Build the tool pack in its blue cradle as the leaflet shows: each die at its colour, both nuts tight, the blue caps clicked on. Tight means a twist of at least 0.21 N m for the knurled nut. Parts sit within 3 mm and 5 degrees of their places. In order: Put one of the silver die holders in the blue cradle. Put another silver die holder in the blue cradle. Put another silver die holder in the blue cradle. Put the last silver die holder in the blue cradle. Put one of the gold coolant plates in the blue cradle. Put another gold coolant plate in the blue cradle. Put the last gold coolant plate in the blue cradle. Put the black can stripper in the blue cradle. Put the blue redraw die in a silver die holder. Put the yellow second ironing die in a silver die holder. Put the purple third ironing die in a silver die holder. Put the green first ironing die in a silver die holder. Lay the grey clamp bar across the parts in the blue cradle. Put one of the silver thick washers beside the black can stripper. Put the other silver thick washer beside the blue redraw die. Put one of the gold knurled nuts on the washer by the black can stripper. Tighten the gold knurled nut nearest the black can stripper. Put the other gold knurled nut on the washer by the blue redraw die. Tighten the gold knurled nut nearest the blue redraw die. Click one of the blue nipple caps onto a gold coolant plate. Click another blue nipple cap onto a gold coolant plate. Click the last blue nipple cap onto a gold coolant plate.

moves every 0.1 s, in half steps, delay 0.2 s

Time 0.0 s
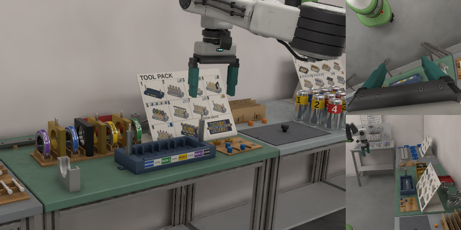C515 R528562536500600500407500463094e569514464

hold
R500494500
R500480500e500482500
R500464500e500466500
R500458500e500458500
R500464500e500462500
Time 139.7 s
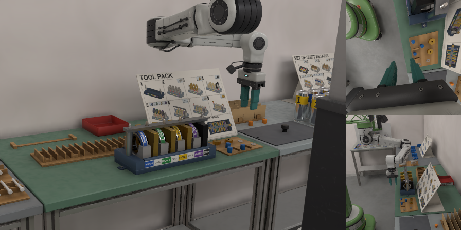C515 R572598656501600500441501581037e492534638

R509520524500468500500
R514530535500454500500
R518536543500444500500
R520540548500438500500e533528509
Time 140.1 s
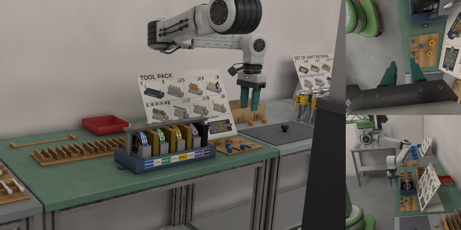C515 R574601659500600500429501570037e494537638

R520540548500436500500
R520540548502436499500
R520540548502436499500
R520540548501436502500e541526507
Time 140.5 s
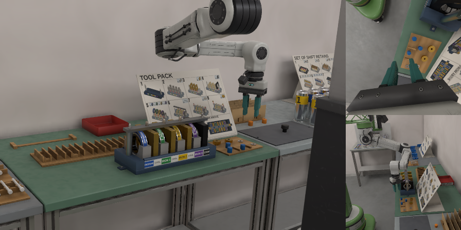C515 R577609668500600499407501536032e500542640

R520542548501436502500e544522508
R520540548502436499500e543524507
R519540546502438499500e542524505
R518538543502444499500e542520505
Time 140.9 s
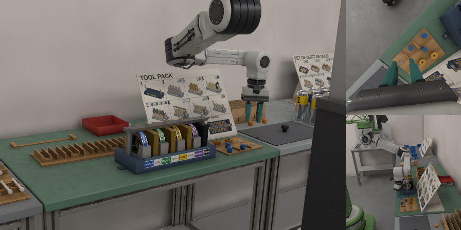C515 R582619680500600499402500482032e511550641

R515538537500452500500
R510540526500466500500
R506540513502482499500
R502526504
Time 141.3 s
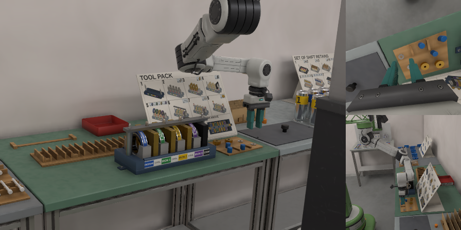C515 R585627688500600499415500448032e518553642

R501508502502498499500
hold
hold
hold
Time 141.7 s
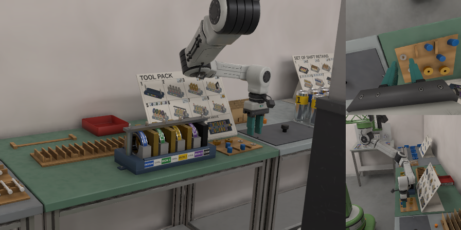C515 R586632690500600500420500441032e521556641

hold
hold
R502498499
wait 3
R500520500
R500538500
R501544497
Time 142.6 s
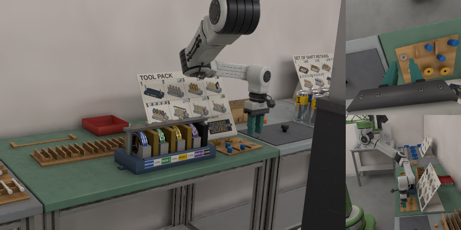C515 R586633690501600500419501441032e522557641

R501538497501500502500
R499530498
R500518500
R500508500
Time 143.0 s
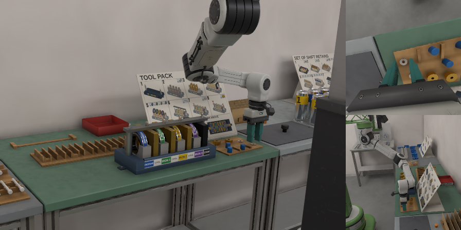C515 R586641690500600500419500441032e524560640

hold
R500500500
R500500500500500500468
hold
hold
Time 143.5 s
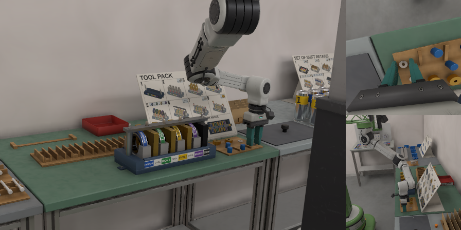C515 R586644690500600500419500441032e525561639

hold
hold
hold
hold
hold
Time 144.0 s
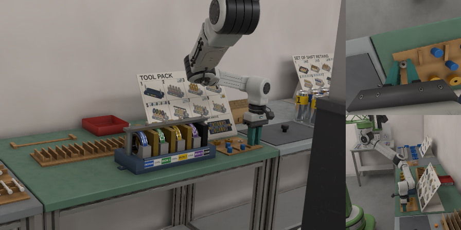C515 R586644690500600500419500441020e525561639

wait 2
R500470500e489482510
R497438499e475470514
R483414492e458466509
R466406483e439466502
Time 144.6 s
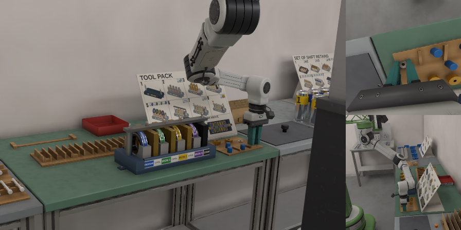C515 R586639690500600500419500441020e522558641

R438416471e417472488
R415434460e402480470
R403444452e397484458
R397448449e398482450
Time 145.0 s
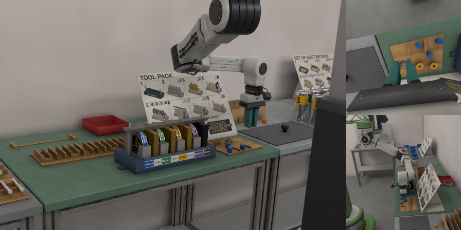C515 R576621685500600501419500441020e505552638

R396454447e401482443
R397454449e407480437
R399454450e414478434
R403456452e422476432
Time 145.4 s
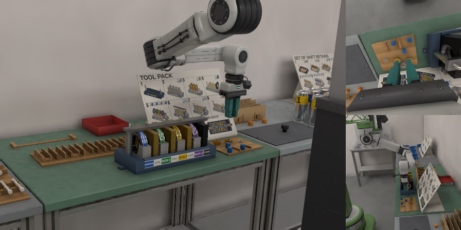C515 R557611676500600501419500441020e489549629

R418466461e436480439
R437480470e452484449
R460502481e475500465
R480520490e490510478
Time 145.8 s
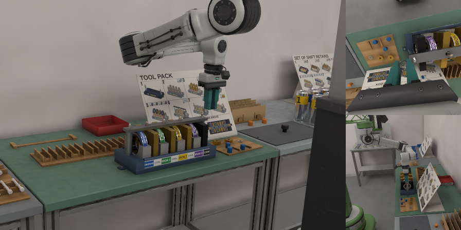C515 R537603666500600500419500441020e472544615

R494520496
hold
hold
hold
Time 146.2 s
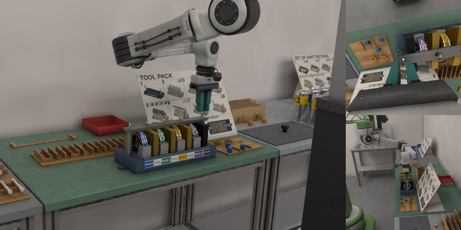C515 R531605663500600500419500441020e469545610

R500502500
R499506498
R499508498
R500510500
R502510499
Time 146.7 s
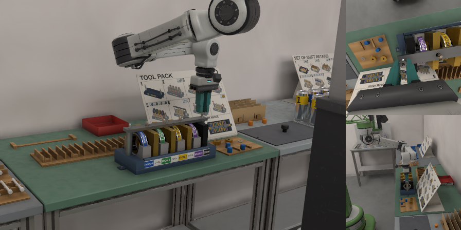C515 R531606663500600500419500441020e469546609

R502510499
R502510499
R500510500
R500510500
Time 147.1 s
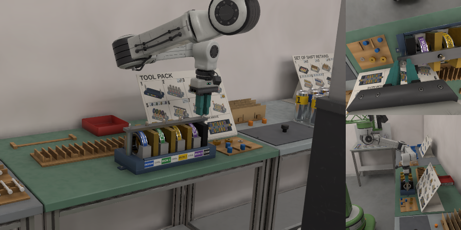C515 R531608663500600500419500441020e469547609

R500510500
R500508500
hold
hold
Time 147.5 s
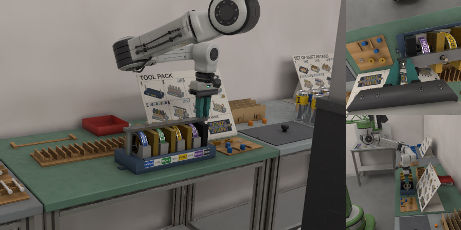C515 R531611663500600500419500441020e469548609

R500500500499500498510
R500500500499500498508
hold
hold
hold
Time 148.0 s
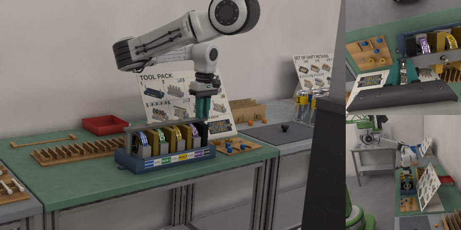C515 R531611663500600499419500441020e469548608

hold
hold
hold
R500496500
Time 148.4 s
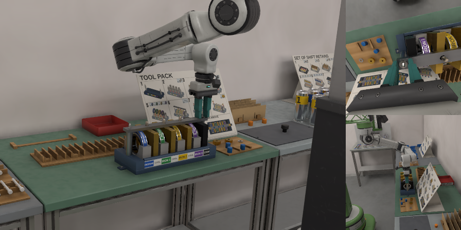C515 R531611663500600499419500441027e469548608

R503474501
R506452504501498502505e496474515
R517452512501494502500e506474526
R529466524500490500500e519486535
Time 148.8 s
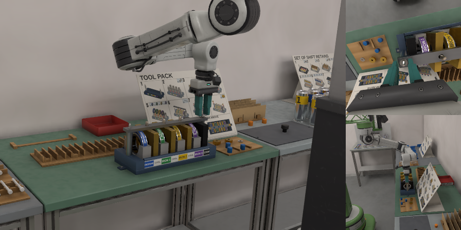C515 R532605663500600500420500441028e469546610

R545496536500484500500e537502547
R558524548500480500500e552516555
R568542557500476500500e566526557
R575550562500474500500e577530557
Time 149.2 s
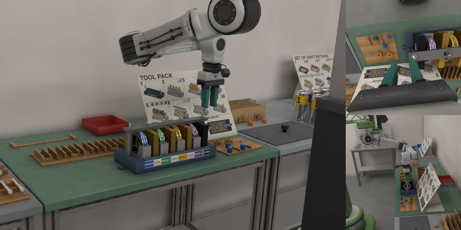C515 R541604671500600500427500432033e476545620

R578554563502474499500e583528554
R578556563502474499500e585524551
R576554564502472499500e590522546
R575554562502472499500e593518543
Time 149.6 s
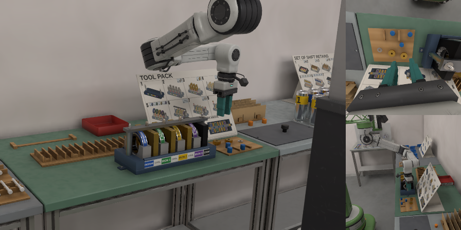C515 R557615685500600499441499419033e494551632

R568552557502476499500e589514536
R557550546502480499500e578512526
R536546530502488499500
R516540515503494501500
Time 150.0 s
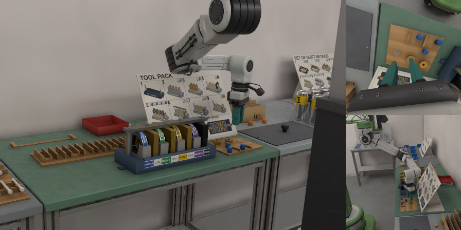C515 R571625696500600499456499410033e509554639

R503524507
R501508502502500499500
hold
hold
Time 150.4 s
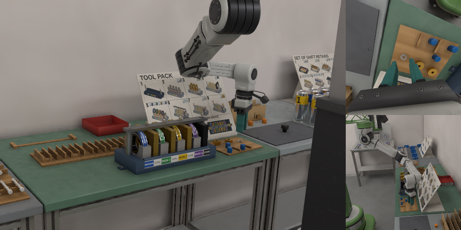C515 R574632699500600500460500409033e518556640

R499520498
R501538497
R503544497
R503538497
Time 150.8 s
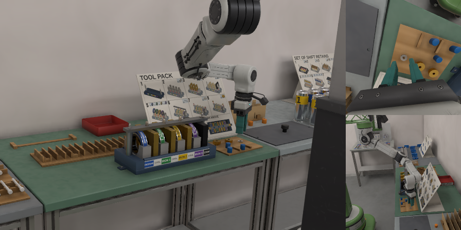C515 R574636699500600500460500409033e519558640

R501528497
R500520500
R500510500
hold
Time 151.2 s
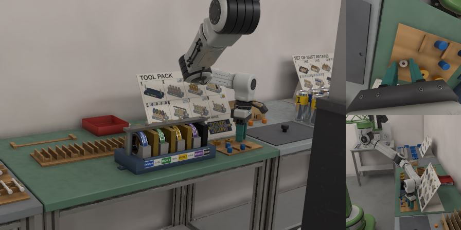C515 R574643698500600500460500409033e522561639

hold
R500500500500500500468
hold
hold
hold
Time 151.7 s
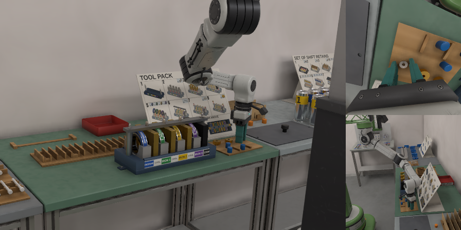C515 R574643698500600500460500409029e522561639

hold
hold
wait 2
R500468500
R500434500e474472510
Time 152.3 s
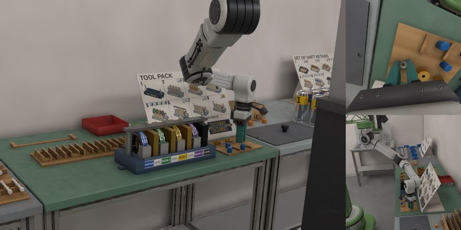C515 R574644698500600500460500409020e522561639

R498404501e467458515
R499388498e467454515
R496380495e465452514
R486386489e463454511
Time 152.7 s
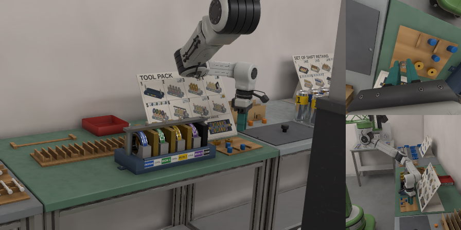C515 R574625698500600501459501409020e515553641

R463412473e443470491
R440440455e426486473
R419470439e409502452
R406486427e402510435
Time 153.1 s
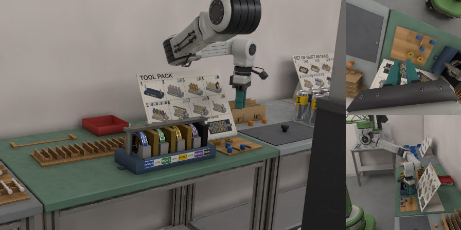C515 R566606692500600501459501409020e503547639

R399494421e403514424
R398496422e406510416
R398496422e411508409
R398496422e416504400
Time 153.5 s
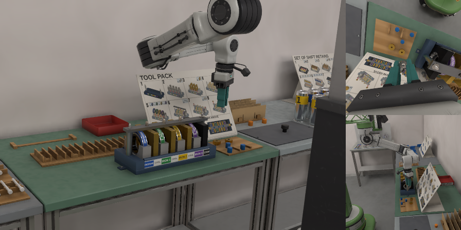C515 R546603676500600501459501409020e482549623

R398496422e425500396
R398496422e432494391
R398496422e438492385
R398494424e446488379
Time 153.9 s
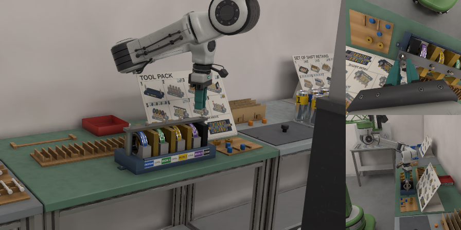C515 R524602659500600500459500409020e465549601

R399494421e455484375
R398494422e465482373
R398496422e474478373
R398496424e484474375
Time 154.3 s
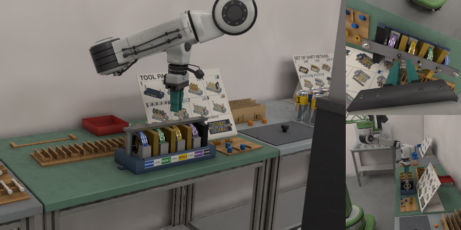C515 R502601642500600500459500409020e455546574

R400494423e493470380
R403496424
R414498434
R432502448
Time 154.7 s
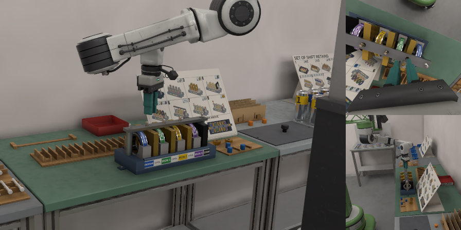C515 R480600626500600500459500409020e454540547

R456516467
R476530482
R492522493
R499508498
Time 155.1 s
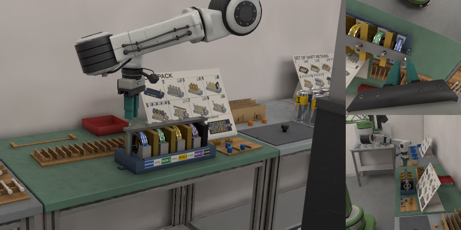C515 R469604618501600500459500409020e457540536

hold
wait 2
R500502500
R502508499
R502510499
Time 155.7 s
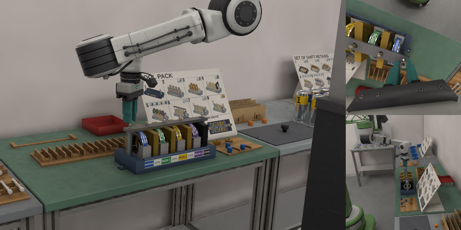C515 R469605617500600500459500409020e457541536

R501510502
R500510500e499498503
R502510499
R502510499
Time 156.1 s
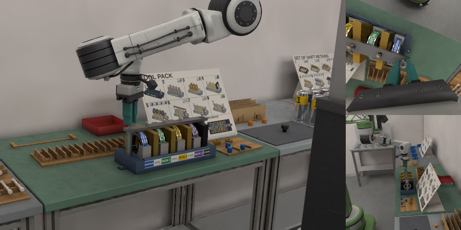C515 R469607618500600500460500409020e457541536

R500510500
R500510500
R500510500
hold
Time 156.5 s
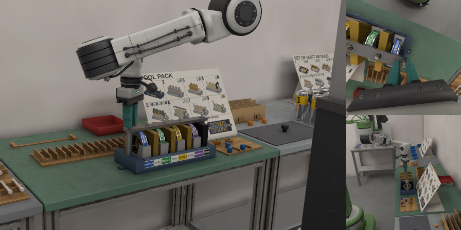C515 R469610617500600500460500409020e457542536

hold
hold
R502500499500500500510
R500500500500500500507
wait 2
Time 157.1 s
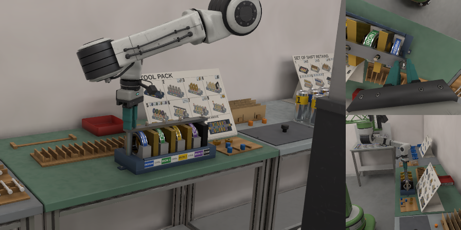C515 R469611617500600500460500409020e458543536

hold
hold
R503486503
R507462506500498500500
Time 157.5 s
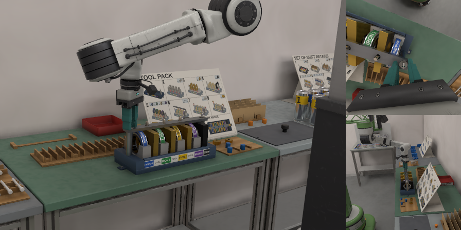C515 R469611617500600500460500409027e458543536

R522452519500494500516
R543464535500488500500
R565480556500482500500e487510572
R580492569500476500500e491520595
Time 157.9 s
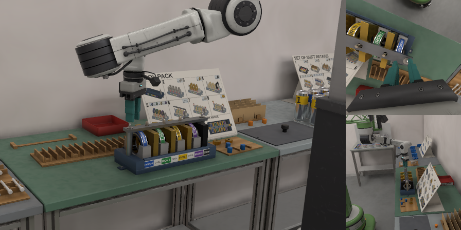C515 R474603622500600500464500407027e456541541

R591498577500474500500e499528611
R596500579500474500500e508532617
R594498580500474500500e517532618
R593498578502474499500e526528618
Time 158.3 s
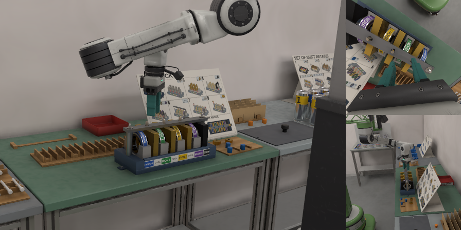C515 R493602638500600500482500402043e455547564

R593500578502474499500e534524616
R593500578500474500500e543522617
R595500577500474500500e551516615
R595500577503474501500e560512611
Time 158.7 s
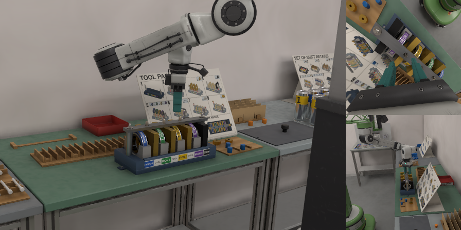C515 R513602655500600500501500400043e462552590

R593498578503472501500e565508602
R593498578502472499500e570504598
R590504575502476499500e572502588
R581514570502478499500e572502575
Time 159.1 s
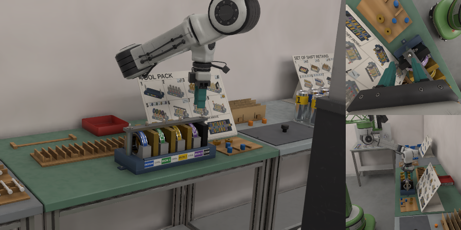C515 R534602672500600500522500402043e476554614

R564538556502482499500e564512552
R542568538502488499500e549526524
R523590520502492499500e534536502
R508600507e523540487
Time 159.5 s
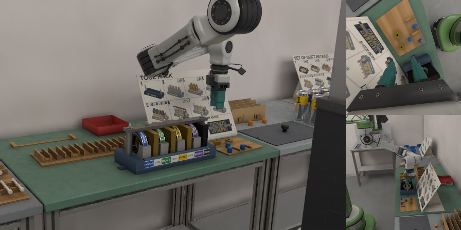C515 R548610684500600499535499406043e490557626

R498594501e517538483
R496572500
R497544499
R499518498
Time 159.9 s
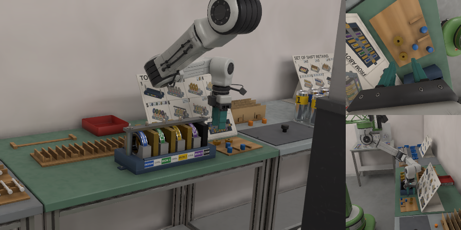C515 R549629685500600500537500407043e495564623

hold
hold
R500520500
R500538500
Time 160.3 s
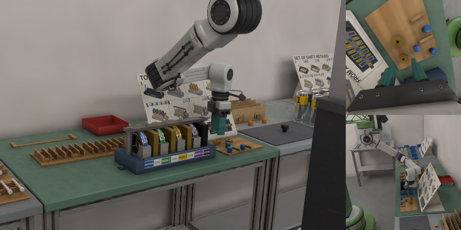C515 R549631685500600500536500407043e495565622

R499544498
R500536500
R500528500501502502500
R500520500e503500503
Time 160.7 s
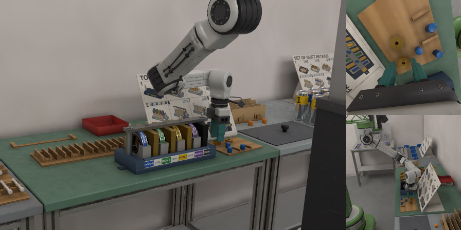C515 R549640685500600500536500407043e497569621

R500510500500500500500
hold
hold
R500500500500500500460
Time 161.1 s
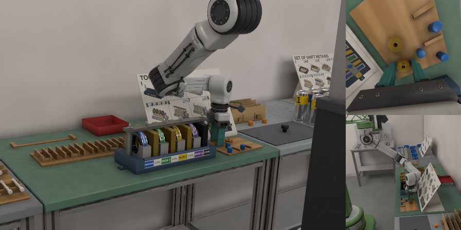C515 R549643685500600500536500407043e498569621

R500500500500500500460
R500500500500500500460
hold
R500498500500500500463
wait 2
